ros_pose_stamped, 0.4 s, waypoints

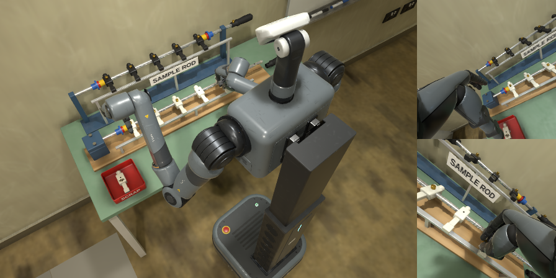R 507 -168 145, -1 0 -100, 99 -13 -1, 3, tips 17 36 123, 24 55 125, 6 56 124, -14 42 56. L 468 337 372, 0 0 -100, -100 0 0, 96, tips 17 13 122, 29 -106 123, 6 -107 125, -18 -107 121. Base. Camera -323 515 1390, 44 -30 -85, -63 -78 -4
right_pose: {position: {x: 0.5072, y: -0.1679, z: 0.1453}, orientation: {x: -0.752, y: -0.659, z: 0.004, w: 0.002}}
right_gripper: {position: 0.0035}
right_thumb: {thumb_x: 0.0169, thumb_y: 0.0357, thumb_z: 0.1230}
right_index: {index_x: 0.0242, index_y: 0.0549, index_z: 0.1249}
right_middle: {middle_x: 0.0056, middle_y: 0.0565, middle_z: 0.1244}
right_ring: {ring_x: -0.0135, ring_y: 0.0425, ring_z: 0.0563}
left_pose: {position: {x: 0.4680, y: 0.3366, z: 0.3722}, orientation: {x: -0.707, y: 0.707, z: -0.001, w: 0.001}}
left_gripper: {position: 0.0960}
left_thumb: {thumb_x: 0.0169, thumb_y: 0.0127, thumb_z: 0.1220}
left_index: {index_x: 0.0291, index_y: -0.1060, index_z: 0.1235}
left_middle: {middle_x: 0.0056, middle_y: -0.1069, middle_z: 0.1246}
left_ring: {ring_x: -0.0180, ring_y: -0.1070, ring_z: 0.1210}
base: {forward: 0.0000, left: 0.0000, turn_left: 0.000}

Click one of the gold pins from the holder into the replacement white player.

right_pose: {position: {x: 0.5675, y: -0.1009, z: 0.1553}, orientation: {x: -0.732, y: -0.681, z: 0.001, w: -0.003}}
right_gripper: {position: 0.0002}
right_thumb: {thumb_x: 0.0179, thumb_y: 0.0472, thumb_z: 0.1195}
right_index: {index_x: 0.0237, index_y: 0.0484, index_z: 0.1224}
right_middle: {middle_x: 0.0056, middle_y: 0.0510, middle_z: 0.1219}
right_ring: {ring_x: -0.0133, ring_y: 0.0416, ring_z: 0.0570}
left_pose: {position: {x: 0.4677, y: 0.3366, z: 0.3722}, orientation: {x: -0.707, y: 0.707, z: 0.001, w: 0.000}}
